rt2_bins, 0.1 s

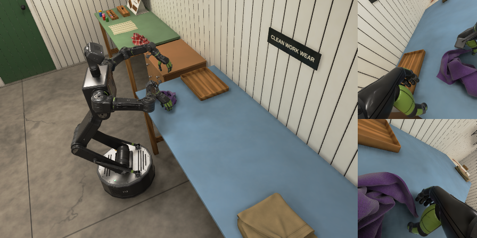R 468 17 24, 0 0 -100, 82 -57 0, 57, tips 15 10 124, 21 83 125, 4 83 125, -13 84 122, -28 85 109. L 497 307 181, 0 1 -100, -87 49 0, 57, tips 15 -11 124, 21 -83 125, 4 -83 125, -13 -83 122, -28 -85 109. Base. Camera 504 -1697 1419, 2 74 -67, 99 -11 -9

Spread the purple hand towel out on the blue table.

0 128 128 128 128 128 128 102 128 128 128 128 128 128 128 128 128 128 128 128 128 128 128 128 128 128 128 128 128 103 128 128 128 128 128 128 128 128 128 128 128 128 128 128 128 128 128 128
